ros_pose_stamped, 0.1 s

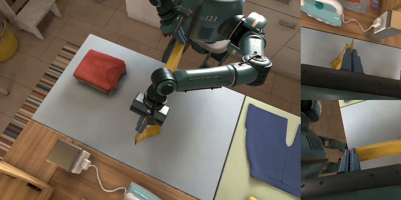R 282 36 286, -15 51 -85, 96 28 0, 2. L 656 145 277, 52 3 -85, 24 -96 12, 4. Base. Camera 780 275 978, -30 -23 -93, -65 76 2
right_pose: {position: {x: 0.2821, y: 0.0361, z: 0.2864}, orientation: {x: -0.578, y: -0.767, z: -0.165, w: 0.224}}
right_gripper: {position: 0.0021}
left_pose: {position: {x: 0.6556, y: 0.1452, z: 0.2765}, orientation: {x: 0.954, y: 0.133, z: 0.269, w: 0.024}}
left_gripper: {position: 0.0037}
base: {forward: 0.0000, left: 0.0000, turn_left: 0.000}

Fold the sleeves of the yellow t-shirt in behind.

right_pose: {position: {x: 0.2730, y: 0.0695, z: 0.3191}, orientation: {x: -0.574, y: -0.762, z: -0.178, w: 0.240}}
right_gripper: {position: 0.0000}
left_pose: {position: {x: 0.6480, y: 0.1775, z: 0.3095}, orientation: {x: 0.954, y: 0.130, z: 0.269, w: 0.012}}
left_gripper: {position: 0.0030}
base: {forward: -0.0002, left: 0.0001, turn_left: 0.000}
